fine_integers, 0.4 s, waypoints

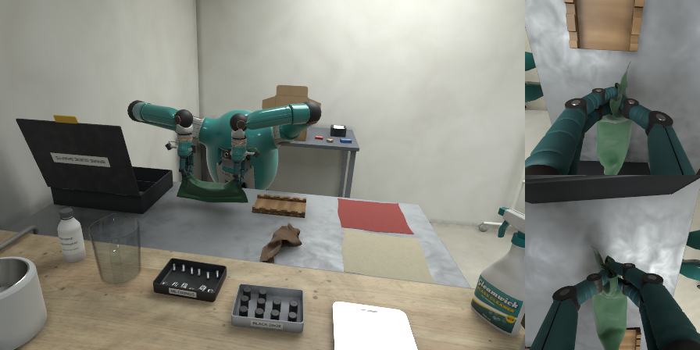R 493 -116 113, 0 0 -100, -100 -1 0, 0, tips 0 -10 145, 12 3 147, -12 3 146. L 494 104 113, 0 -1 -100, 100 1 0, 0, tips 0 11 145, 12 -1 147, -12 -3 144. Base. Camera 1723 395 621, -92 -15 -36, -17 99 3
49300,-11552,11329,22272,-22132,-35,0,0,-1043,14475,1151,347,14656,-1152,303,14607,49435,10384,11302,22090,22274,-41,0,0,1119,14488,1151,-92,14691,-1151,-268,14447,0,0,0

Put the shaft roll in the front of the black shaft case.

47027,-18961,18106,22283,-22151,-42,0,0,644,13626,1152,-1078,13944,-1151,-976,13943,47157,3038,18112,21664,21845,-895,0,0,-619,13625,1151,1498,13871,-1151,558,14020,-2,-9,0
